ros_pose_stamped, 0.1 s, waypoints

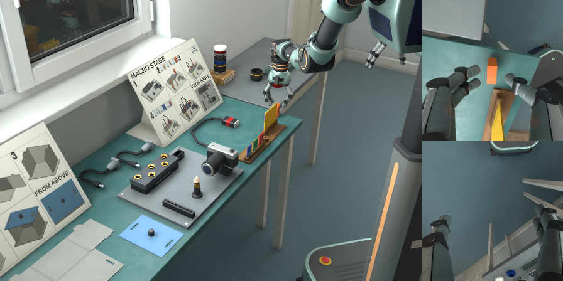R 479 -196 938, 0 0 -100, 0 100 0, 126, tips 0 -75 146, 12 74 147, -12 74 147. L 537 222 785, 0 0 -100, -62 -78 0, 38, tips 0 28 145, 12 -27 147, -12 -27 147. Base. Camera -1098 890 1744, 81 -19 -55, -23 -97 0
right_pose: {position: {x: 0.4790, y: -0.1964, z: 0.9384}, orientation: {x: 0.000, y: -1.000, z: 0.000, w: 0.001}}
right_gripper: {position: 0.1261}
right_thumb: {thumb_x: 0.0000, thumb_y: -0.0749, thumb_z: 0.1456}
right_index: {index_x: 0.0115, index_y: 0.0736, index_z: 0.1467}
right_middle: {middle_x: -0.0115, middle_y: 0.0736, middle_z: 0.1467}
left_pose: {position: {x: 0.5375, y: 0.2221, z: 0.7855}, orientation: {x: -0.944, y: 0.331, z: 0.000, w: 0.001}}
left_gripper: {position: 0.0382}
left_thumb: {thumb_x: 0.0000, thumb_y: 0.0283, thumb_z: 0.1455}
left_index: {index_x: 0.0115, index_y: -0.0271, index_z: 0.1465}
left_middle: {middle_x: -0.0115, middle_y: -0.0270, middle_z: 0.1465}
base: {forward: 0.0000, left: 0.0000, turn_left: 0.000}

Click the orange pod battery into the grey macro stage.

right_pose: {position: {x: 0.4789, y: -0.1961, z: 0.9392}, orientation: {x: 0.000, y: -1.000, z: 0.000, w: 0.000}}
left_pose: {position: {x: 0.5392, y: 0.2236, z: 0.7649}, orientation: {x: -0.945, y: 0.327, z: 0.003, w: 0.001}}
left_gripper: {position: 0.0380}
left_thumb: {thumb_x: 0.0000, thumb_y: 0.0284, thumb_z: 0.1454}
left_index: {index_x: 0.0115, index_y: -0.0272, index_z: 0.1465}
left_middle: {middle_x: -0.0115, middle_y: -0.0266, middle_z: 0.1464}
base: {forward: 0.0002, left: 0.0001, turn_left: -0.001}
